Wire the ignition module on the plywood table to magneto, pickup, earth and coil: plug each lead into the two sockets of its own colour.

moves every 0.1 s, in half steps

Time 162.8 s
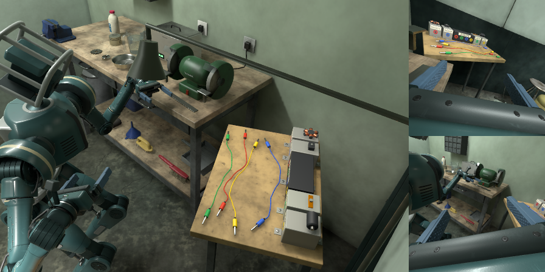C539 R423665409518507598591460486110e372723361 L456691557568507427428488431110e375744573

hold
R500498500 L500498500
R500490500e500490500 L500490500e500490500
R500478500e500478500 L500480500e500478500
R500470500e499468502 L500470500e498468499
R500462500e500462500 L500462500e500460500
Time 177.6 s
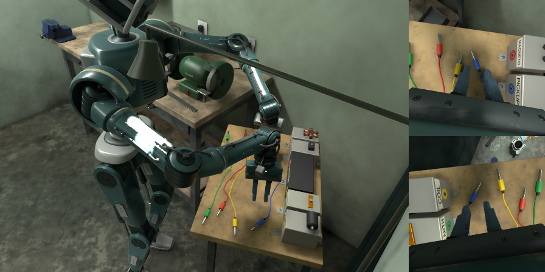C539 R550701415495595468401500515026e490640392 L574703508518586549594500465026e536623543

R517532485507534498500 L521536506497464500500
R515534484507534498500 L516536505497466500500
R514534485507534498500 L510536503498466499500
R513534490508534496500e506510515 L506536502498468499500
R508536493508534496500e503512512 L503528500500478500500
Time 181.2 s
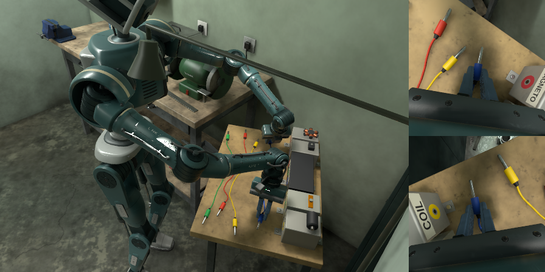C539 R553718413486593465407500537014e494647403 L577716512497588546600500506014e534634537

R509472537500464500500 L500476490500534500500
R509484537500462500500 L500490490500536500500
R510494536500462500500 L500498490500536500500
R512498537500462500500e505492506 L500500490500536500500
R510500536500464500500e506488505 L500500490500536500500
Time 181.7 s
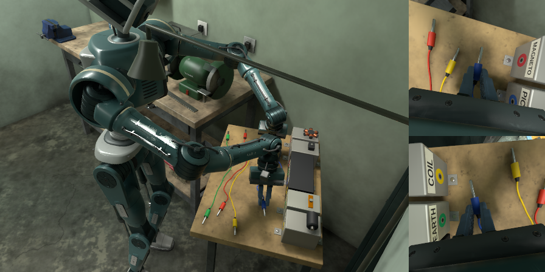C539 R556714422499593462400500502013e495645404 L577712509513588545596500473014e535630542

R509500537502464501500e504494505 L500500490500536500500
R509500537502462501500 L500500490500536500500
R509500537500462500500 L500500490500536500500e503484510
R510500536501464498500 L500500490500536500500
R510500536501464498500 L500500490500536500500
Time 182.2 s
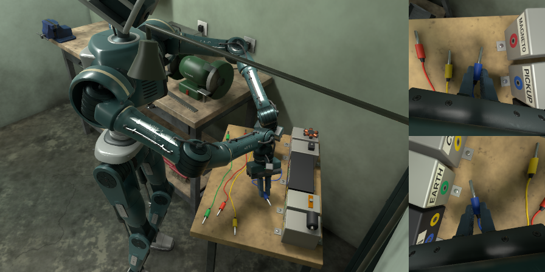C539 R559714433511593465405499468013e496644405 L577712507527588538582500442014e535626545

R509500535500462500500 L500500490500536500500
R509500535500462500500 L501500493500536500500
R510498536500464500500 L501500493500536500500
R510500536500464500500 L500500490500536500500
R509500537500462500500 L500500490500536500500
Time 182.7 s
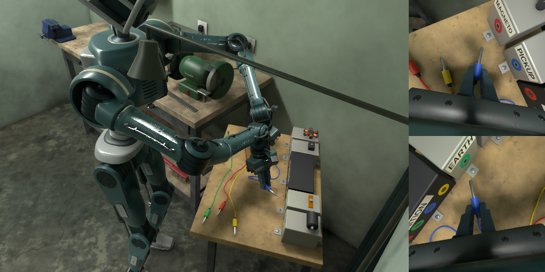C539 R561714442522593471422499437013e497643407 L577712504539588527557500418014e536624550

R509500537500462500500 L500500490500536500500e500488513
R510500536500464500500 L500500490500536500500e500488513
R510500536500464500500e505490506 L500500490500536500500e499488514
R509500535500462500500 L499500492500534500500
R510500536500462500500 L500498490500536500500
